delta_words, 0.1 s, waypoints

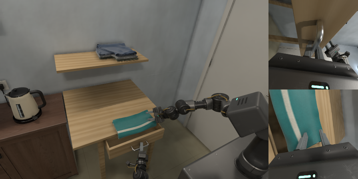R 167 772 833, -66 60 45, -31 -76 57, 40. L 117 892 658, 5 -7 100, 4 -100 -7, 12. Base. Camera 1623, 4 54 84, 100 -7 0

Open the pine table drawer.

R down 1 away 1 tipaway 0 open 1 L right 12 down 2 near 28 tipaway 0 close 11 B500500500
